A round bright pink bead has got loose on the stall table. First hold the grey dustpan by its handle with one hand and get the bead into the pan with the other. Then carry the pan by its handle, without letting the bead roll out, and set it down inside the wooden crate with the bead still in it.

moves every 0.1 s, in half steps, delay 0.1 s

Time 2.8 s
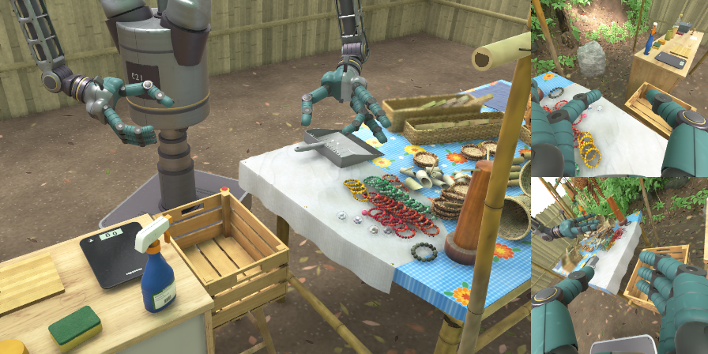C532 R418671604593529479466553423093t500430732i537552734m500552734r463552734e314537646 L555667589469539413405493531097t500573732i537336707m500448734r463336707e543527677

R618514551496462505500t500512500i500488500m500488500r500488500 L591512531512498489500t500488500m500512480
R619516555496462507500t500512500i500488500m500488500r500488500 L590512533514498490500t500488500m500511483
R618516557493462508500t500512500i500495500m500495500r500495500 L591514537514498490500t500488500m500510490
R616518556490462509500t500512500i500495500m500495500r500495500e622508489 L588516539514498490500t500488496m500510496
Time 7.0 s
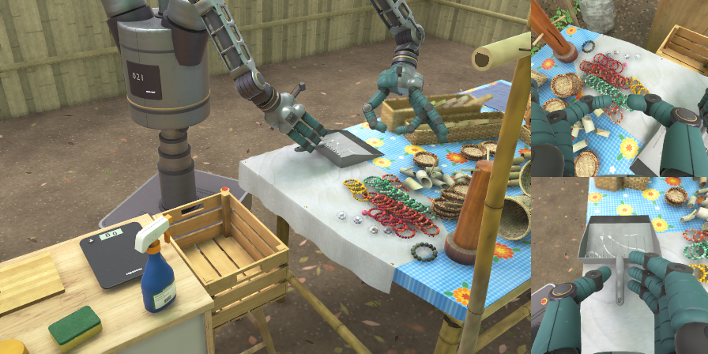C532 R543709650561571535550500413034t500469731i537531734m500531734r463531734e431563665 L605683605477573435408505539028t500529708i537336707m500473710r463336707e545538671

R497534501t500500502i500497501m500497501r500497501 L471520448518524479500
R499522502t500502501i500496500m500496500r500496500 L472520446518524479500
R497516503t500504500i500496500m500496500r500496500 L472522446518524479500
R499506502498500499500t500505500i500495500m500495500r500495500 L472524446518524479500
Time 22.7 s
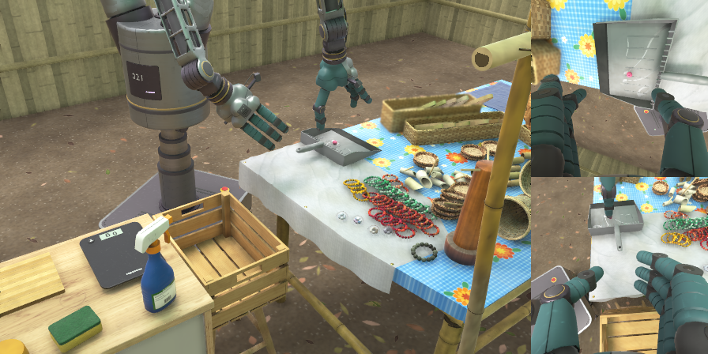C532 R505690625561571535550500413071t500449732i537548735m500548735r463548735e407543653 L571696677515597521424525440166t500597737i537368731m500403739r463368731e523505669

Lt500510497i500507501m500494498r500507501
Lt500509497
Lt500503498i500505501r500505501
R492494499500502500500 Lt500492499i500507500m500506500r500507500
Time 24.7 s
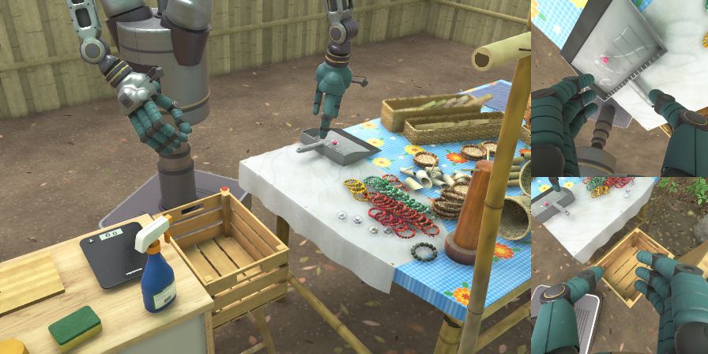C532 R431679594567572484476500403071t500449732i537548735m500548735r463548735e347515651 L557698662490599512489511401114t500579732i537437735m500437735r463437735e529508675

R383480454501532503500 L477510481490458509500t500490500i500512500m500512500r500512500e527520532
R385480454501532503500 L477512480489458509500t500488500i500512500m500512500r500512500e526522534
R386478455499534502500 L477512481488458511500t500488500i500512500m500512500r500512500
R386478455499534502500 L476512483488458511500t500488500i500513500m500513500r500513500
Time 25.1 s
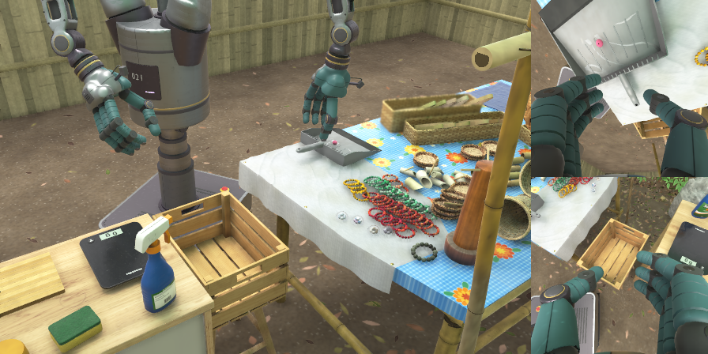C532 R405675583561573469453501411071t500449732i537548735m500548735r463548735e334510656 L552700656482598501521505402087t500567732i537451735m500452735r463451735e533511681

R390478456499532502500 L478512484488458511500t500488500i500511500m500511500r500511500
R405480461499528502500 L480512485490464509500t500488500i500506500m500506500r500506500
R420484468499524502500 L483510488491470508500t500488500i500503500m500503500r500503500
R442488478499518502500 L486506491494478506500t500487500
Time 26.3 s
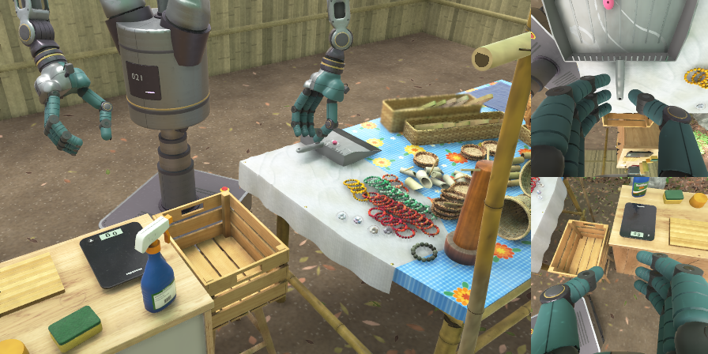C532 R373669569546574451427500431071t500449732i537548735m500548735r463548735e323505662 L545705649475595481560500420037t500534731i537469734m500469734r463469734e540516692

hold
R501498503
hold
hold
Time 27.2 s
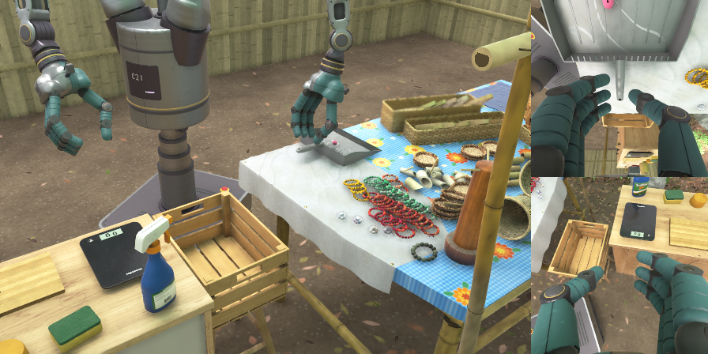C532 R373669569546574451427500431071t500449732i537548735m500548735r463548735e323505662 L545706649475595481560500420038t500534732i537468734m500468734r463468734e541517692

L497534501t500492498i500505499m500505499r500505499e522538497
L497538501t500501501i500501500m500501500r500501500e522542497
L500534500t500498501i500504500m500504500r500504500e518538496
L497526501t500499502i500503501m500503501r500503501e515532494
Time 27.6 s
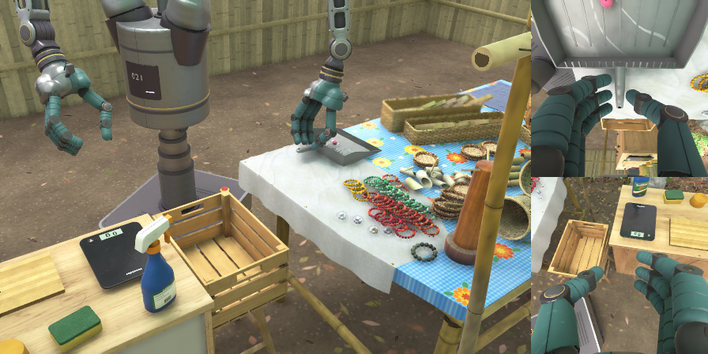C532 R373669569546574451427500431071t500449732i537548735m500548735r463548735e323505662 L545714649475595481560500420028t500528730i537472734m500472734r463472734e545524692

L497516501t500497501i500504501m500504501r500504501e510522495
L499510502t500496500i500504500m500504500r500504500e506516494
L501504503t500495500i500506500m500505500r500505500e504510495
L499498504500500500500t500495500i500506500m500505500r500505500e501506496
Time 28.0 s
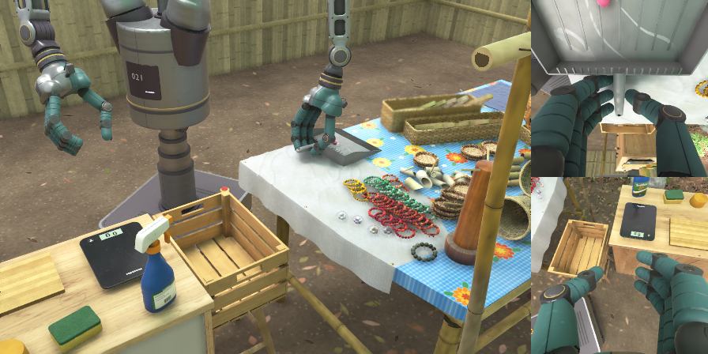C532 R373670569546574451427500431071t500449732i537548735m500548735r463548735e323505662 L545719648475595481561500420023t500526732i537476735m500476735r463476735e547529691

L499496504t500501500i500505500m500501500r500501500e501504496
Lt500501500i500506500m500499500r500499500e502504494
Lt500497499i500501499m500502499r500502499
Lt500487496i500504498m500507498r500507498
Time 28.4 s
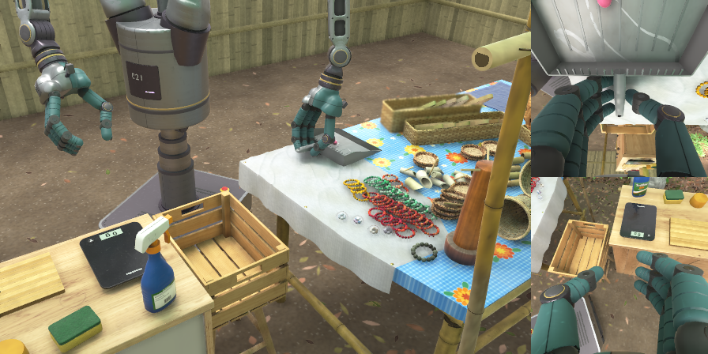C532 R373669569546574451427500431071t500449732i537548735m500548735r463548735e323505662 L545719649475595481561500420021t500526732i537481735m500477735r463477735e547529691

Lt500479492i500508496m500512496r500512496
Lt500475489i500512495m500514495r500514495
L499496502
hold
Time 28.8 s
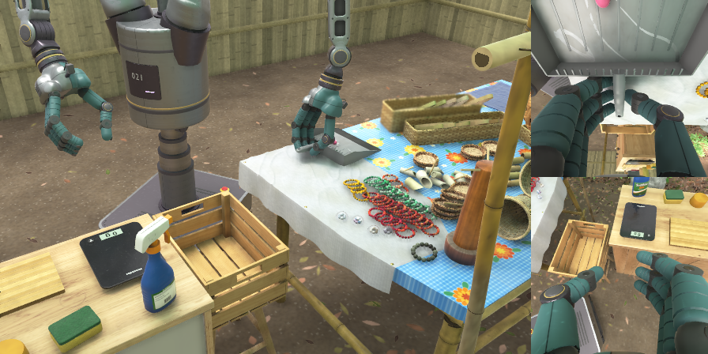C532 R373670569546574451427500431071t500449732i537548735m500548735r463548735e323505661 L545719649475595481560500420016t500523732i537482734m500478735r463479735e547529691

hold
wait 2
L501494503
hold
hold
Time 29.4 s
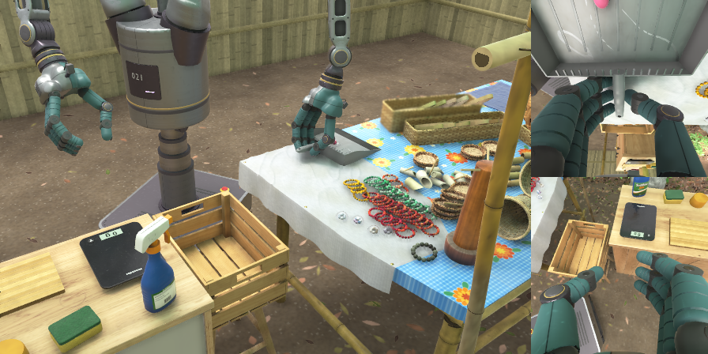C532 R373670569546574451427500431071t500449732i537548735m500548735r463548735e323505661 L545719649475595481561500420016t500523731i537482734m500478735r463479734e547529691

hold
L497492501503500497500
L497484501
L496474501504500493500
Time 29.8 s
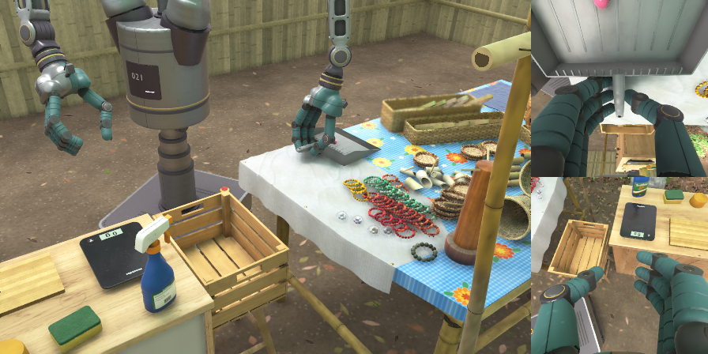C532 R373669569546574451427500431071t500449732i537548735m500548735r463548735e323505661 L545719648475595482560500420016t500523731i537482734m500478735r463479734e547529691

L496466501505500491500
L489460496508502490500
L486458493508504488500
L474462485508510488500
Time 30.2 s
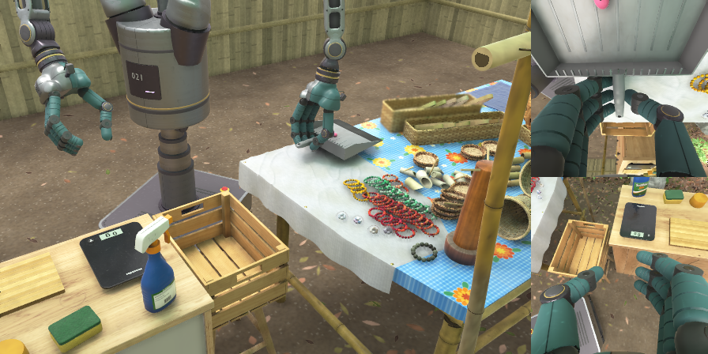C532 R373669569546574451427500431071t500449732i537548735m500548735r463548735e323505661 L544712648481597485560500420016t500523731i537482734m500478735r463479734e542521686

L463470479508518490500
L450480472506524494500
L441490467505530498500
L434496463504534499500
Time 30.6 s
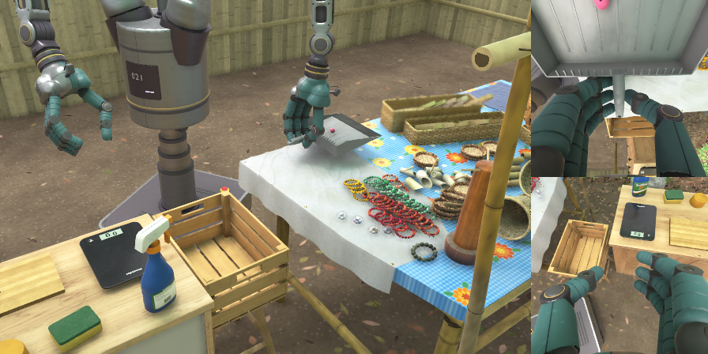C532 R373670569546574451427500431071t500449732i537548735m500548735r463548735e323505661 L535708643485598491548499412016t500523731i537482734m500478735r463479734e533513675

L429498459503534499500e468504434
L428500458503534499500
L429500459501536498500
L429498459500536500500
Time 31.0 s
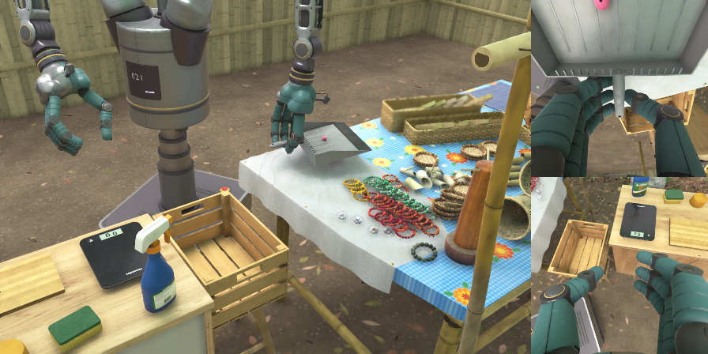C532 R373669569546574451427500431071t500449732i537548735m500548735r463548735e323505662 L520708634484599496524500403016t500523731i537482734m500478735r463479734e527513663

L429500461500534500500
L429500459501534498500
L431500460501534498500
L432498458501536498500
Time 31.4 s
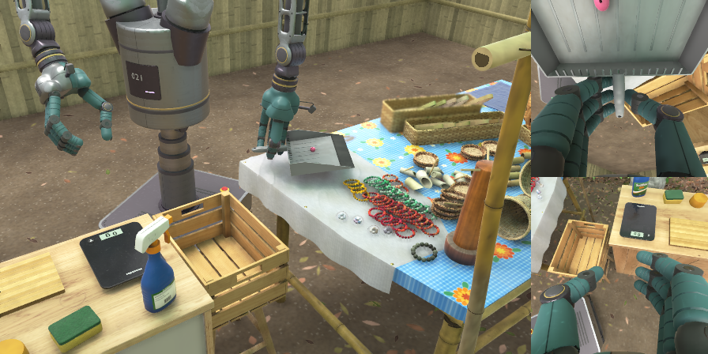C532 R373669569546574451427500431071t500449732i537548735m500548735r463548735e323505662 L505709625483599500498500400016t500523731i537482734m500478735r463479734e518513650

R499496504 L431498460501536498500
L429498459501534498500
L429498459501534498500
L429498459501534496500e436510445
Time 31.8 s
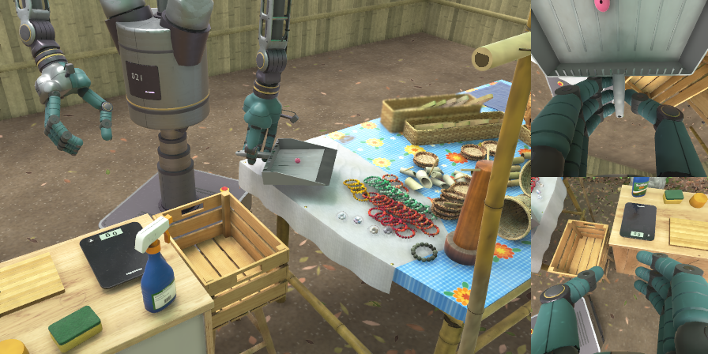C532 R373669569546574451427500431071t500449732i537548735m500548735r463548735e323505662 L491710616484599505472500404016t500523731i537482734m500478735r463479734e507514637

L427500460499534497500e437508449
L429500459499534497500
L429498459499536497500
L429500461499536497500
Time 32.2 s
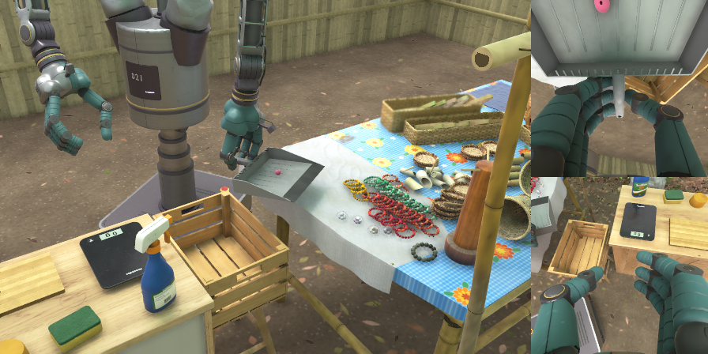C532 R373669569546574451427500431071t500449732i537548735m500548735r463548735e323505662 L475711607487599509448501415016t500523731i537482734m500478735r463479734e493515627

L429500461498534499500
L433504460498532499500
L438512464498528499500
L447524469498524499500
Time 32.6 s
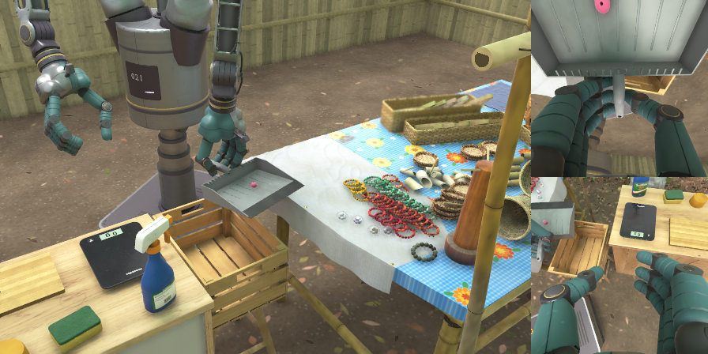C532 R373669569546574451427500431071t500449732i537548735m500548735r463548735e323505662 L461712599489599512428501431016t500523731i537482734m500478735r463479734e480518619

L458536475500520500500
L467550480500514500500e488562462
L474560485499510502500e497568465
L480560489499506502500t500477490m500515494e496566469
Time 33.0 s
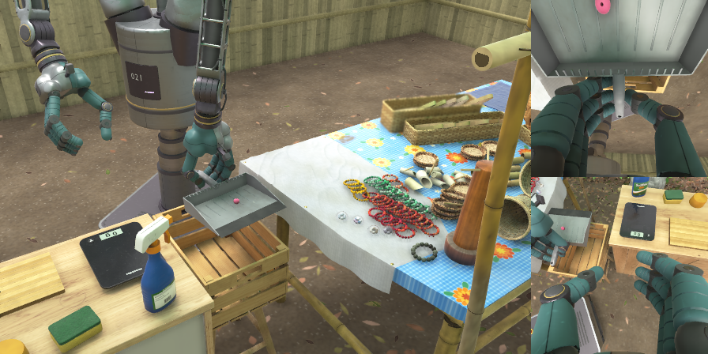C532 R373669569546574451427500431071t500449732i537548735m500548735r463548735e324505662 L452722593491598516419502442016t500523731i537482734m500479735r463479734e473527611

L484552490499504502500e494562473
L488538492497502501500e494548479
L491528495497502501500e494536485
L494514500e494522492
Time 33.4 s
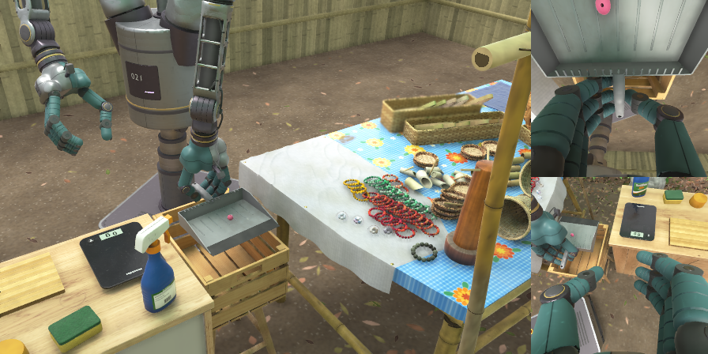C532 R373669569546574451427500431071t500449732i537548735m500548735r463548735e324505662 L449734591490598519417502444016t500523731i537482734m500479734r463479734e473540605

L497502501e495510496
L499496502e497506497
Le495504496
hold
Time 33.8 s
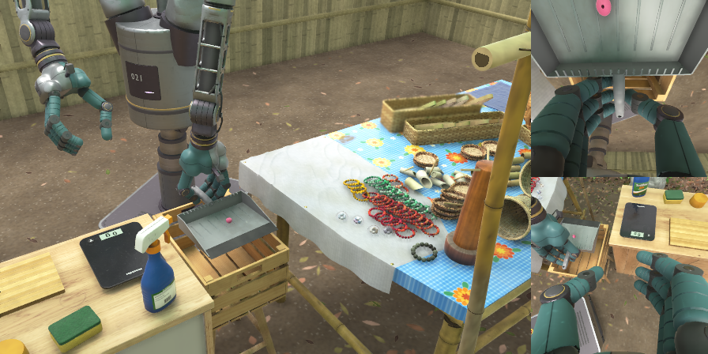C532 R373669569546574451427500431071t500449732i537548735m500548735r463548735e323505662 L448735591489598518417501445016t500523731i537482734m500479734r463479734e473542604

hold
L497500501498502499500
L497504501
L496514501499502502500
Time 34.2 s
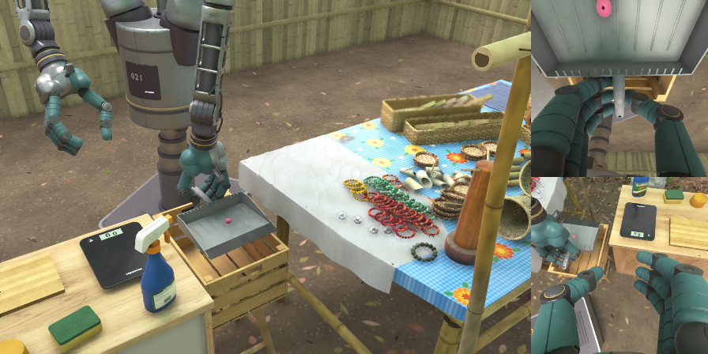C532 R373669569546574451427500431071t500449732i537548735m500548735r463548735e323505662 L448736591489598518416501445016t500523731i537482734m500479734r463479734e473543604

L496524501
L496540499501502503500
L496552501501502503500
L496564499
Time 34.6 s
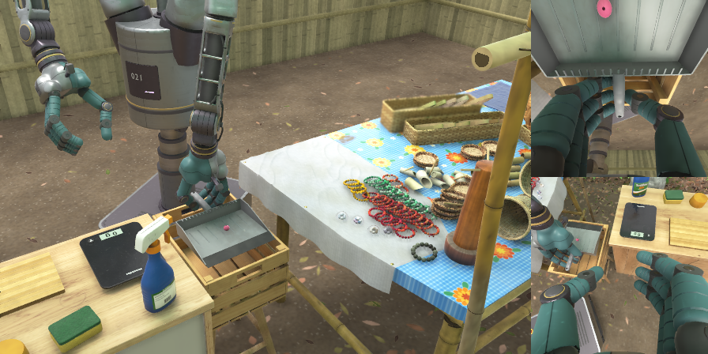C532 R373669569546574451427500431071t500449732i537548735m500548735r463548735e324505662 L447744591488597520415500447016t500523731i537482734m500479734r463479734e474550602

L498574499499500502500
L498580499
L500584500497500501500
L500582500497500501500
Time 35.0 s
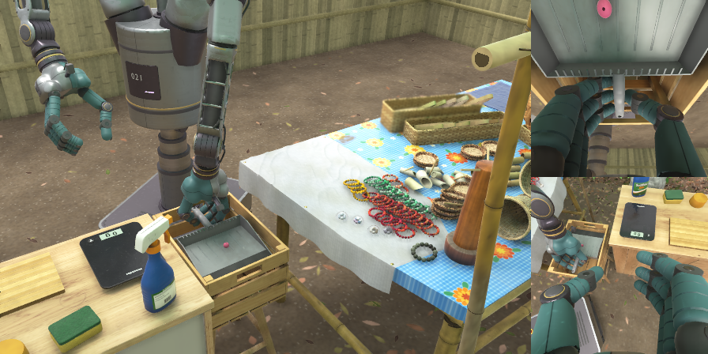C532 R373669569546574451427500431071t500449732i537548735m500548735r463548735e324505662 L446761590486596523415500447016t500523731i537482734m500479734r463479734e475567599

L500580500
L500578500496500499500
L499574502498500499500
L500562500e502576507
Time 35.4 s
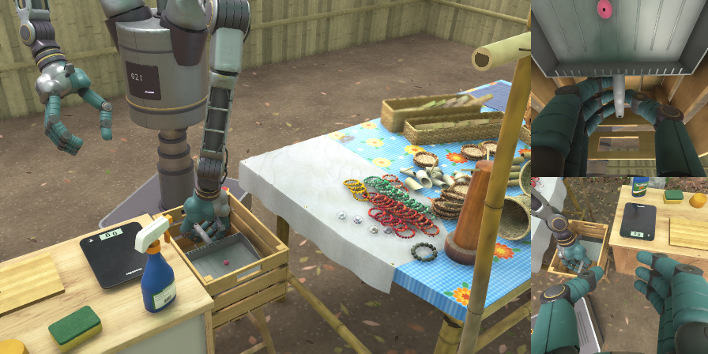C532 R373669569546574451427500431071t500449732i537548735m500548735r463548735e324505662 L446779590484596525415500447016t500523731i537482734m500479734r463479734e475586599

L502548501496498499500e504562508
L500532500e498538506
L500518500e495522502
Le492512499
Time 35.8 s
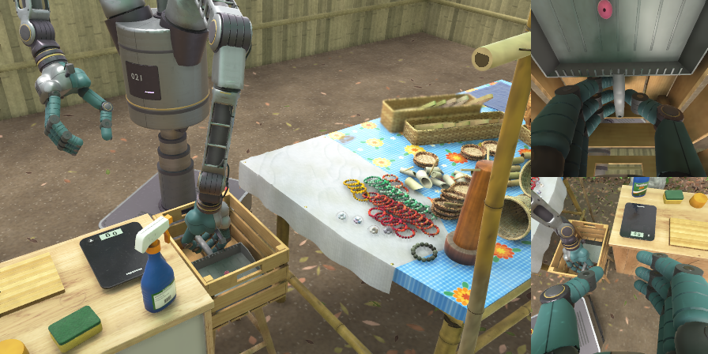C532 R373669569546574451427500431071t500449732i537548735m500548735r463548735e323505662 L446790590484595525415500447016t500523731i537482734m500479734r463479734e476600601

L499498502
hold
hold
hold
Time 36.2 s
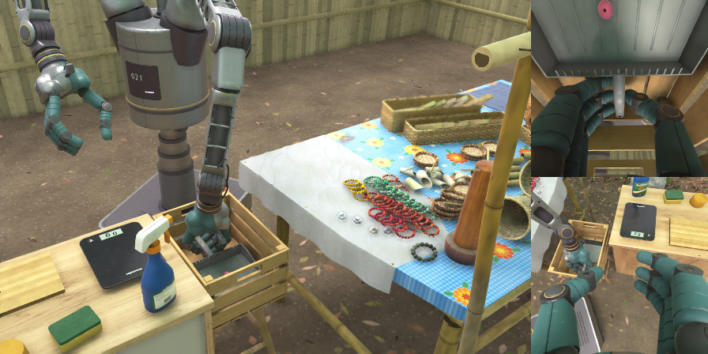C532 R373669569546574452427500431071t500449732i537548735m500548735r463548735e323505662 L446791590484596524415499447016t500523731i537482734m500479734r463479734e476600601

L499500502
L499504502
L499508502
L500508500
L500506500
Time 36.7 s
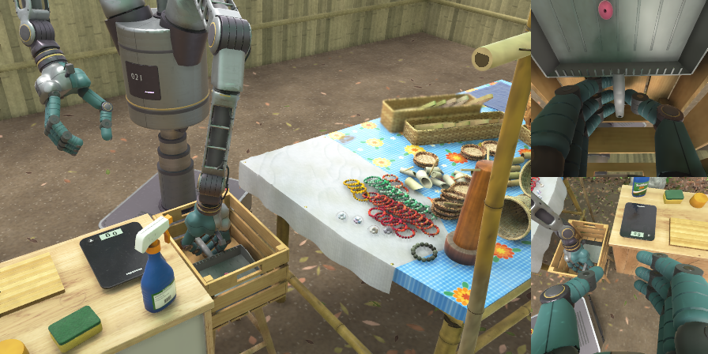C532 R373669569546574451427500431071t500449732i537548735m500548735r463548735e323505662 L446792590484596524415499447016t500523731i537482734m500479734r463479734e476602601

L499494502
hold
L500494500
hold
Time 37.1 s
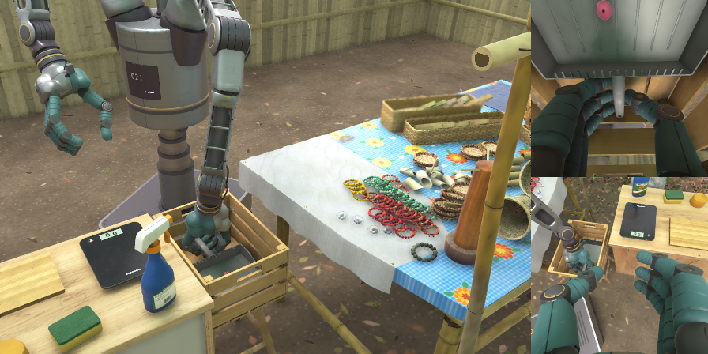C532 R373669569546574451427500431071t500449732i537548735m500548735r463548735e323505662 L446793590484596524415499447016t500522731i537484734m500478734r463479734e476602601

hold
hold
L502494501500500500500t500483493i500507497m500512496r500510496
L502492501t500494498i500502499m500504499r500504499
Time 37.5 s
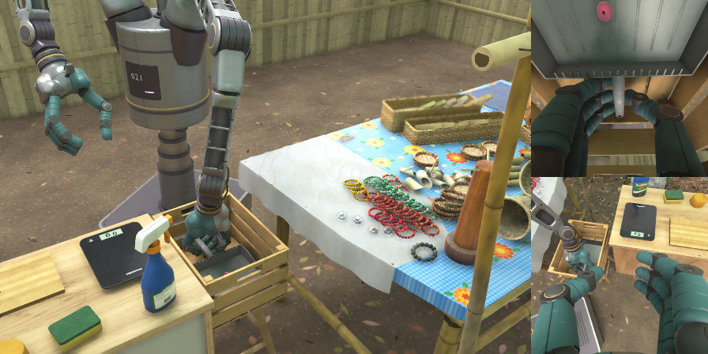C532 R373669569546574452427500431071t500449732i537548735m500548735r463548735e323505662 L446793590484596524415499447016t500522731i537483734m500478734r463479734e476602601

L499492502t500501500i500499500m500499500r500499500
L497490501
L497482501t500501500r500499500
L499468502t500501500i500500499m500499500r500498500
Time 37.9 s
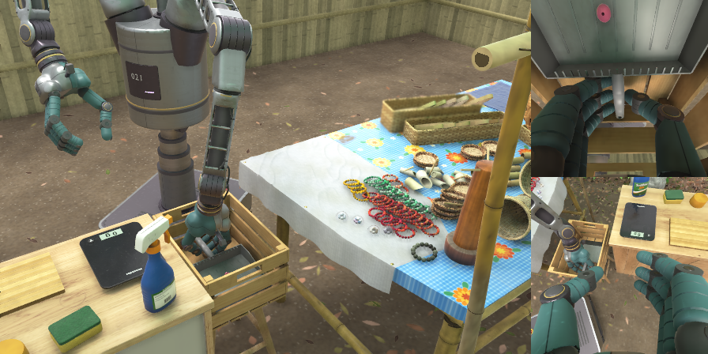C532 R373669569546574451427500431071t500449732i537548735m500548735r463548735e323505662 L447792590484596524416499447019t500524732i537481735m500477735r463478735e476602601

L499444502t500504500i500496499m500495500r500495500
L501422503t500512500i500486500m500489500r500490500
L503400499494500494500t500517500i500484499m500485500r500486500
L501390498487500489500t500518500i500477500m500485500r500484500e463378485
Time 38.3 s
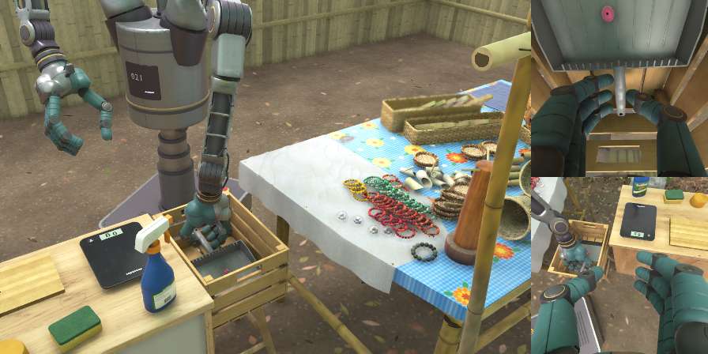C532 R373669569546574452427500431071t500449732i537548735m500548735r463548735e323505662 L447779590484596523416499446034t500531732i537472734m500469735r463471735e477590600

L499396497482502485500t500511500i500487500r500489500e437376487
L501410498482502485500i500494501e411394489
L498418499482500485500m500499500e391410492
L499418497482500485500
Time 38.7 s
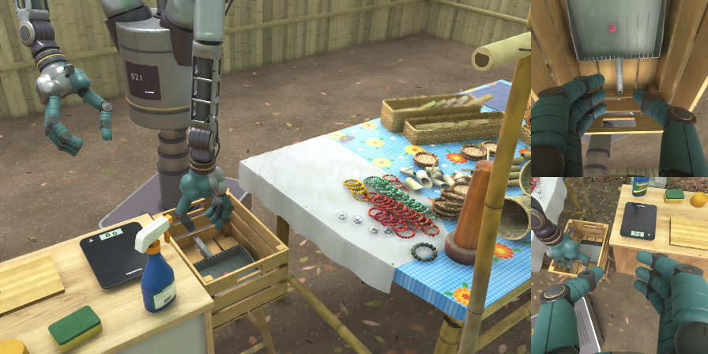C532 R373670569546574452427500431071t500449732i537548735m500548735r463548735e323505662 L448759588494600507415498447059t500545732i537457734m500457735r463457735e464563597

L500420500482500483500
L500420500481500481500e360432514
L499412496477500480500e363432523
L503410497477500480500e378436530
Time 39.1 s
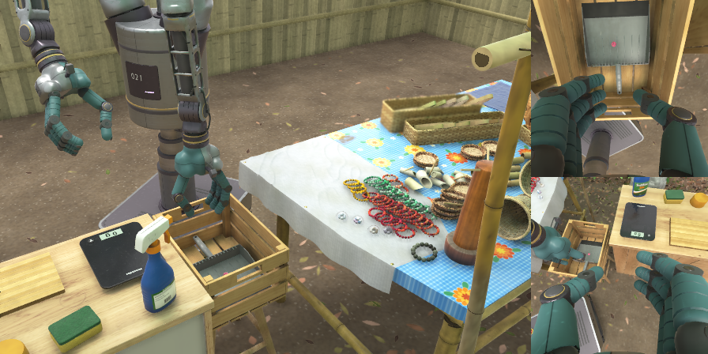C532 R373670569546574452428500431071t500449732i537548735m500548735r463548735e323505662 L448742587504600491415499447060t500545732i537457735m500457735r463457735e440545599

L503438499486500487500e416462522
Le455494508
hold
L500502500
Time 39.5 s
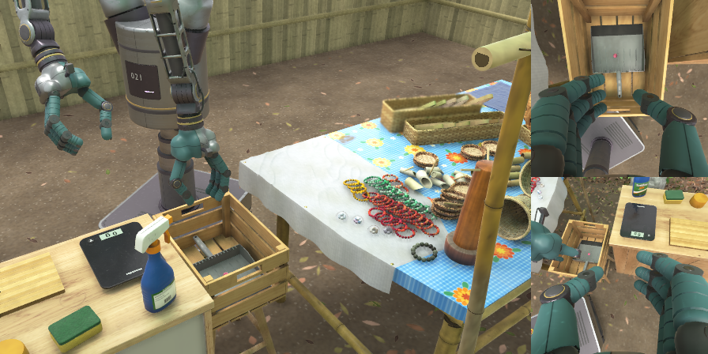C532 R373669569546574452427500431071t500449732i537548735m500548735r463548735e323505662 L449731587510598482415499447060t500545732i537457735m500457735r463457735e425535603

hold
L499494504501500498500
hold
hold
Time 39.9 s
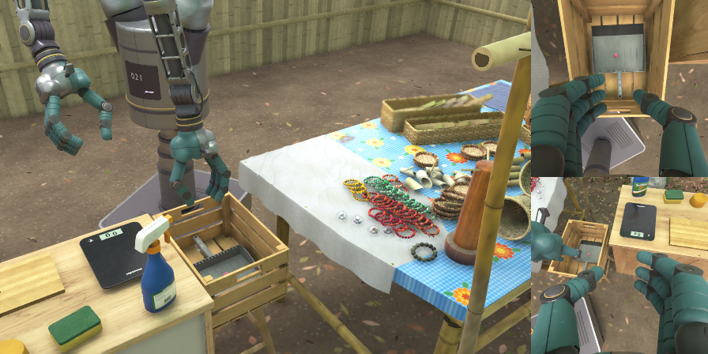C532 R373669569546574451427500431071t500449732i537548735m500548735r463548735e323505662 L449732587511598483415500447060t500545732i537457735m500457735r463457735e424535603

hold
hold
hold
hold
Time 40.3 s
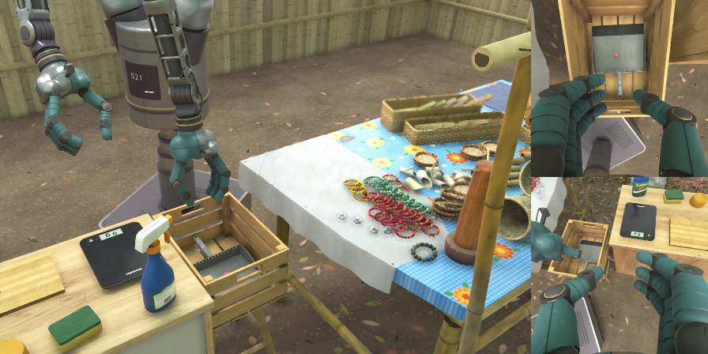C532 R373669569546574452427500431071t500449732i537548735m500548735r463548735e324505662 L449732586511598483415501447060t500545732i537457735m500457735r463457735e423535603

hold
hold
hold
hold
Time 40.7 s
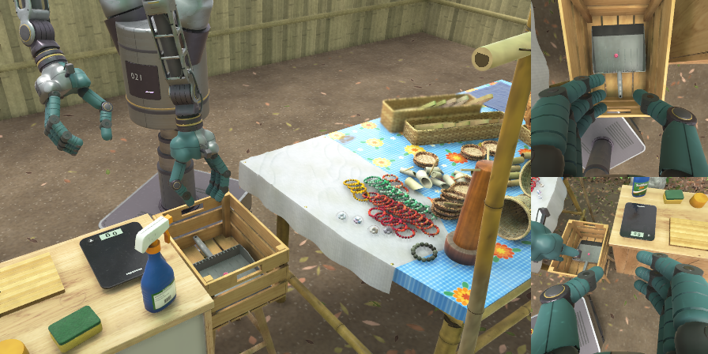C532 R373669569546574451427500431071t500449732i537548735m500548735r463548735e324505662 L449732586511598483415501447060t500545732i537457735m500457735r463457735e423535603

hold
hold
hold
hold
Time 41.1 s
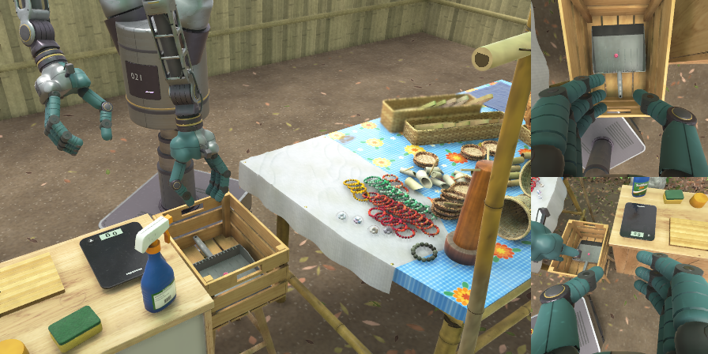C532 R373669569546574451427500431071t500449732i537548735m500548735r463548735e324505662 L449732586511598483415501447060t500545732i537457735m500457735r463457735e423535603

done
